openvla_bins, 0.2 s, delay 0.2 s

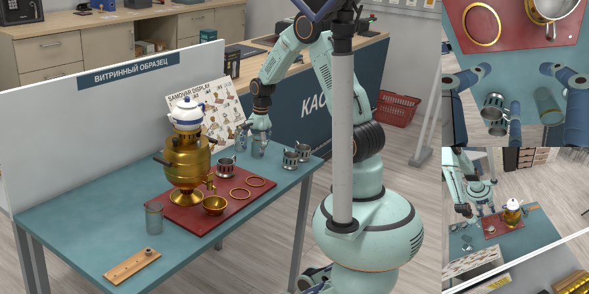R 143 2 1767, -5 90 44, -27 -43 86, 81, tips 0 -48 146, 42 24 146, -42 24 146. Base. Camera 879, 3 -90 -44

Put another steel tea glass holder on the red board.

156 124 137 130 102 116 146 128 128 128 128 128 128 128 128 128 128 128 128
